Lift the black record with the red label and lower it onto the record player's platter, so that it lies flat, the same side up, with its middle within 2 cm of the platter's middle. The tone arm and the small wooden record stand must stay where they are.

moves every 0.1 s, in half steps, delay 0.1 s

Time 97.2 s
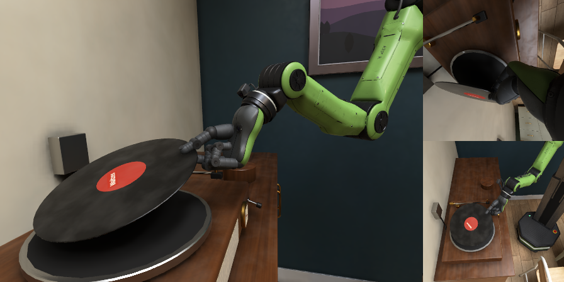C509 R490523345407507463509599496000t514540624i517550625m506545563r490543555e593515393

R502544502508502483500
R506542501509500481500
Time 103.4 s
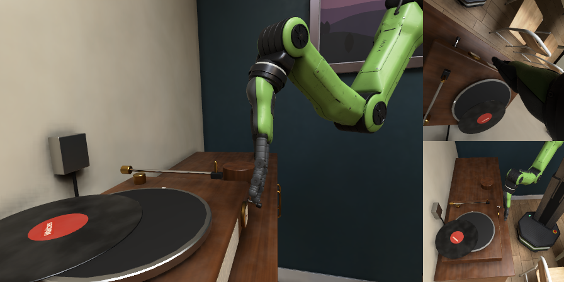C509 R503522352415551513537576446030t556604574i526644597m505653602r482645598e588510387

R478520487458562496500
R478520487458560496500
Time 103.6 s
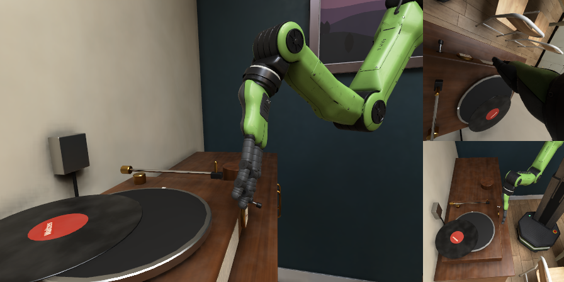C509 R501524352421556524525566429030t555604574i526644597m505653602r482645598e587509387

R475518488458560496500
R475518490456560496500
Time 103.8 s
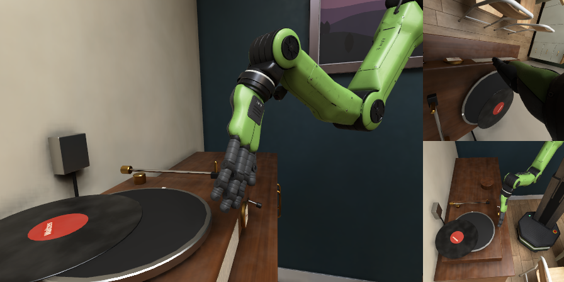C509 R498527351430563533505551414030t555604574i526644597m505653602r482645598e586508387

R475520492456558494500
R475522494454558494500
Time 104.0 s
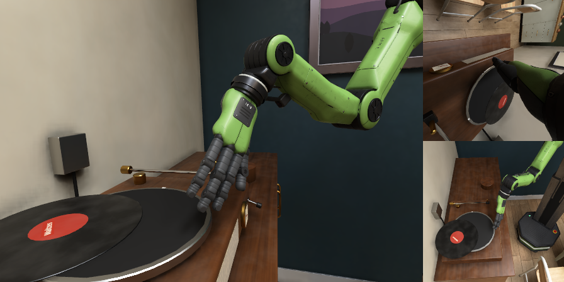C509 R495529350439570537487537408030t555604574i526644597m505653602r482645598e585507388

R475522494454556494500
R475524494454556494500
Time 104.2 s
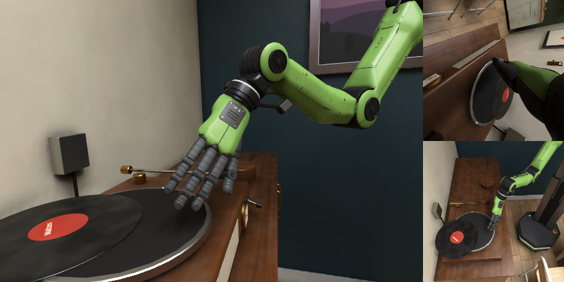C509 R494531350446575537473526407030t555604574i526644597m505653602r482645598e584507388

R474524496452556493500
R474526498452554493500
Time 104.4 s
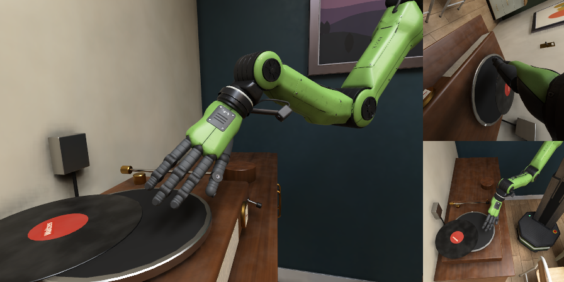C509 R491534350455583534456512411030t555604574i526644597m505653602r482645598e583506389

R476528501453554491500
R476532501451552491500
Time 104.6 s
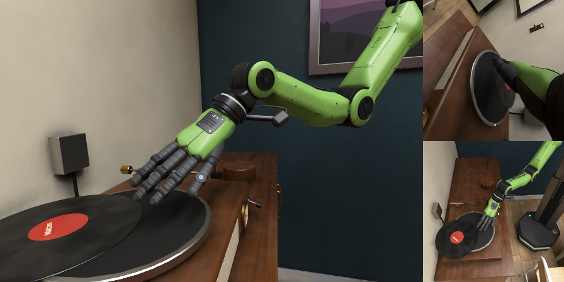C509 R488537349466590525436497424030t555604574i526644597m505653602r482645598e582506390

R478536501453550491500
R482542501459544492500
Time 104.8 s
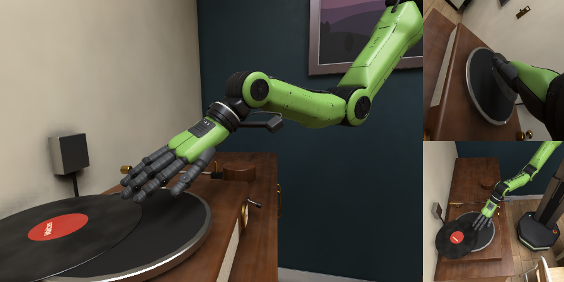C509 R486540349471594518425489434030t555604574i526644597m505653602r482645598e581506391

R486544502467534493500
R492542501482518498500
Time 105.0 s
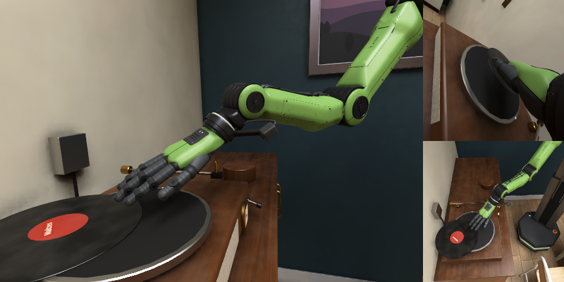C509 R484546349477597506415483450030t555604574i526644597m505653602r482645598e581505392

R498536500
R500526500
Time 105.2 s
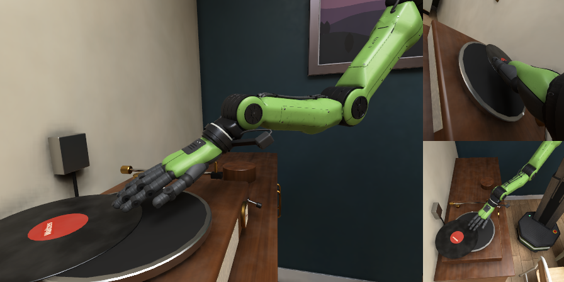C509 R484550349477597504414482453030t555604574i526644597m505653602r482645598e581505392

R502518500
R500512500500500500500
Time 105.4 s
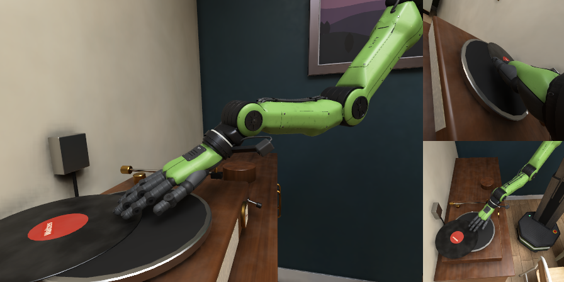C509 R484552349477597504414482453030t555604574i526644597m505653602r482645598e581505392

R500510500
hold
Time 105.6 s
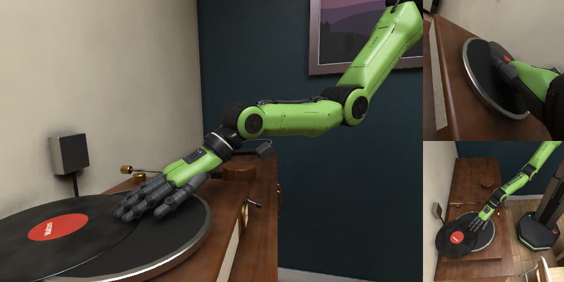C509 R484553349477597504414482453030t555604574i526644597m505653602r482645598e581505392

Ri500498502
hold
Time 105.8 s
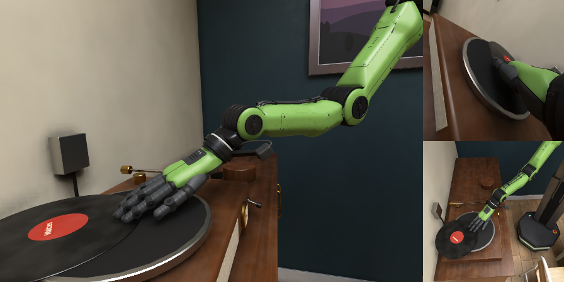C509 R484553349477597504414482453030t555604574i526644597m505653602r482645598e581505392

Ri500499501
Ri501500499
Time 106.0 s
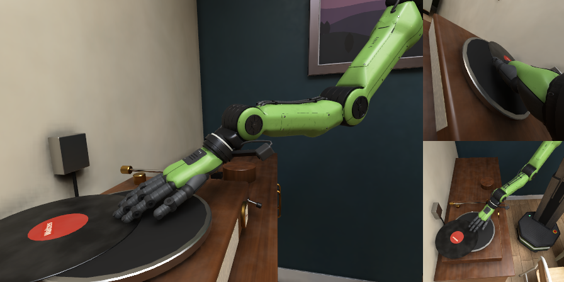C509 R484553349477597504414482453029t555604574i526643598m505653602r482645598e581505392

Ri501501498
hold
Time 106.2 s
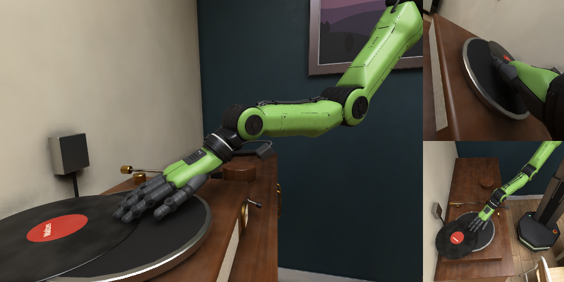C509 R484553349477597504414482453030t555604574i527643596m505654602r482645598e581505392

R502502500
Ri500500501
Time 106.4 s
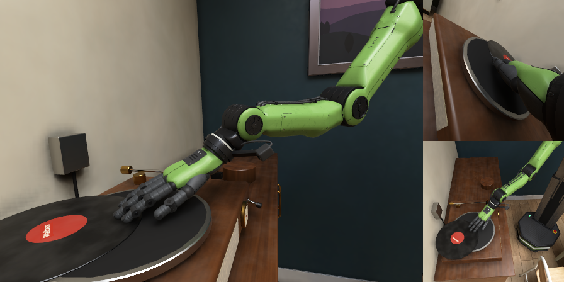C509 R484553349477597504414482453030t555604574i527644596m505654601r482645598e581505392

Rm499499501
hold
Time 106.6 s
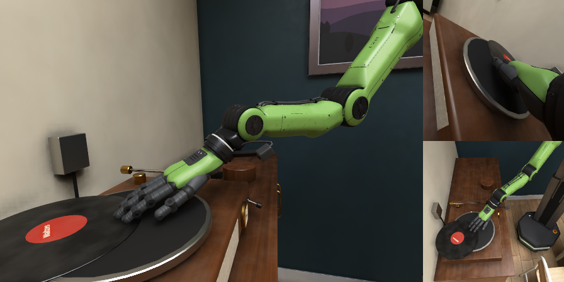C509 R484553349477597504414482453031t555604574i527645596m505654601r482645598e581506392

hold
R495504491494504497500i499498502
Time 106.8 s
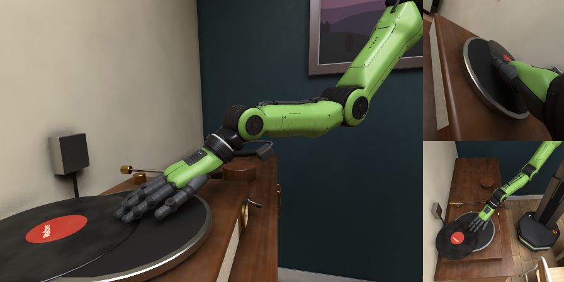C509 R484553349477597504414482453030t555604574i527644596m504654601r482645598e581506392

R489508480486510496500
R491510481486510496500
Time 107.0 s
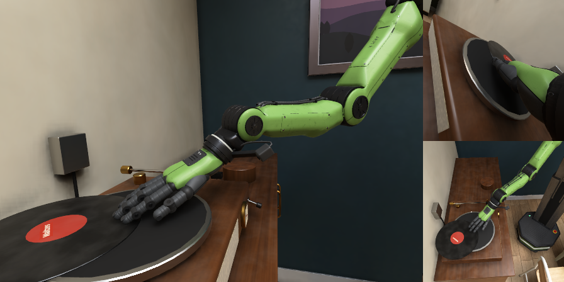C509 R484553348478597502413481455030t555604574i526644597m504654601r482645598e581505392

R499510490i500500499m501499502
R508508499i501499500
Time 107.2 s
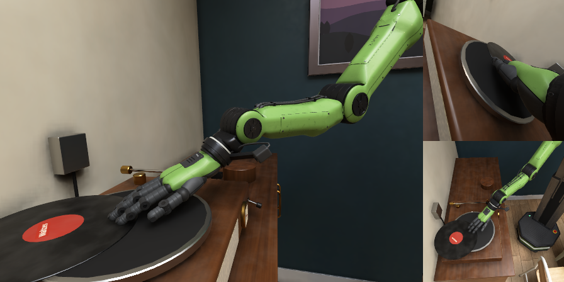C509 R483554346478598498411479459030t555604574i526644597m503654601r482645598e579504391

R516506504
R520504505m502498502
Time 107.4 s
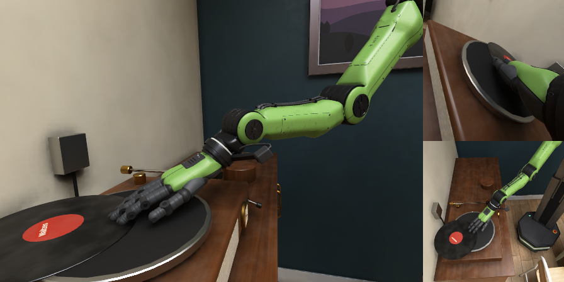C509 R484554346478598497411479459031t555604574i527644595m504656600r482645598e581505391

R522504505i501500500m502497503
R518504504m501498502
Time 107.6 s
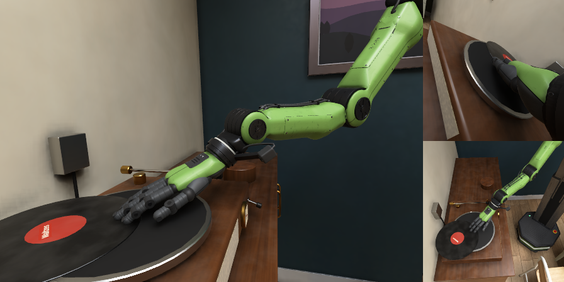C509 R486554347478598497411479459031t555604574i527644595m505656599r482645598e583507392

Rm501496504
R502504500m500495505
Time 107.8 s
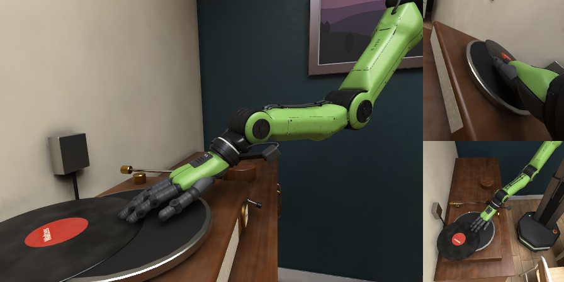C509 R487554347479598497411479459031t555604574i527644595m505656599r482645597e584508393

Ri500500501m500495506
Rm499496505
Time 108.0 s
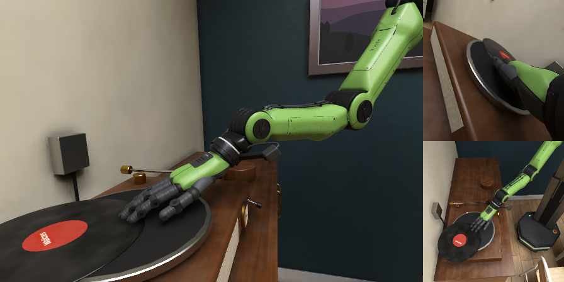C509 R487554347478598497411479459031t555604574i527645595m505655600r482645597e584508393

Ri500498502m499495505
Ri500498503m499494506
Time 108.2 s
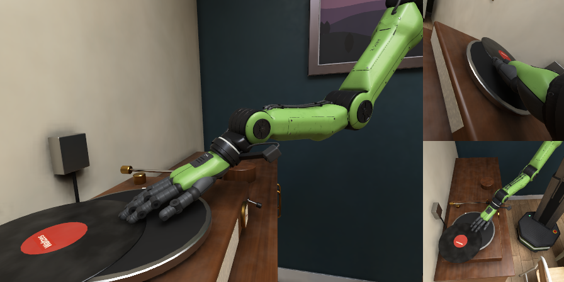C509 R487554347478598497411479459031t555604574i527644596m505655600r482645597e584508393

hold
Ri499498502m499496505
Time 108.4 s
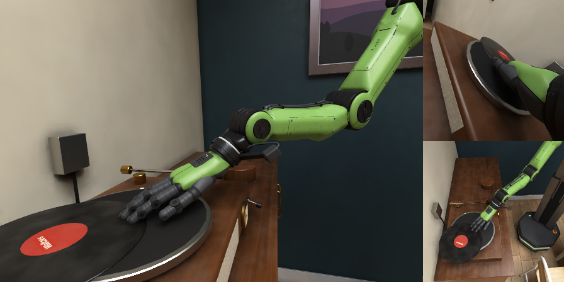C509 R487554347478598497411479458030t555604574i527644596m505654601r482645597e584508393

Ri499499501m499496505
Rm499494506
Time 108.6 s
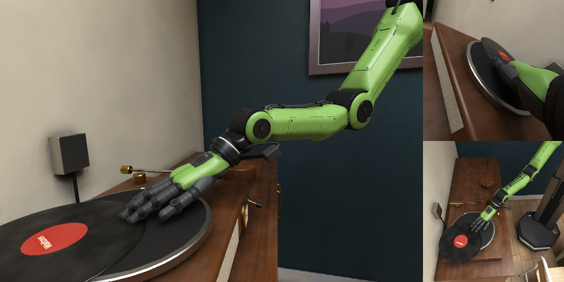C509 R487554347478598497412479458030t555604574i527644597m504654601r482645597e584508393

Ri500498501m500495506
R502510500501502496500i500499501m500494506
